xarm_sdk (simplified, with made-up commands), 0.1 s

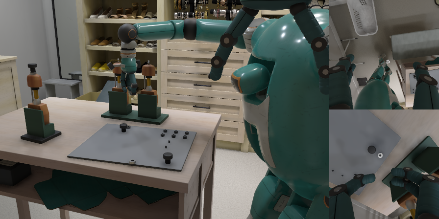R 499 -361 147, -1 0 -100, 31 -95 0, 30, tips 0 -26 129, 12 21 131, -12 22 131. L 301 437 381, -1 0 -100, 82 -58 -1, 126, tips 0 75 145, 12 -74 147, -12 -74 147. Base. Camera 485 837 466, -10 -95 -31, -99 10 0
right.set_servo_cartesian([498.8, -360.8, 147.0, -180.0, 0.3, 18.0])
right.set_gripper_position(205)
right.move_thumb(0.0, -25.9, 129.3)
right.move_index(11.5, 21.4, 130.6)
right.move_middle(-11.5, 21.7, 130.8)
left.set_servo_cartesian([300.6, 436.9, 380.7, -179.6, 0.0, 54.8])
left.set_gripper_position(850)
left.move_thumb(0.0, 75.1, 145.4)
left.move_index(11.5, -74.0, 146.6)
left.move_middle(-11.5, -74.0, 146.6)
base.move(0.0, 0.0, 0.0)

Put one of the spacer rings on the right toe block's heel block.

right.set_servo_cartesian([504.6, -346.7, 100.0, -180.0, 0.3, 26.5])
right.set_gripper_position(155)
right.move_thumb(0.0, -19.9, 128.3)
right.move_index(11.5, 18.4, 129.6)
right.move_middle(-11.5, 18.7, 129.8)
left.set_servo_cartesian([300.6, 437.0, 380.7, -179.6, 0.0, 54.8])
base.move(0.2, 0.1, 0.0)
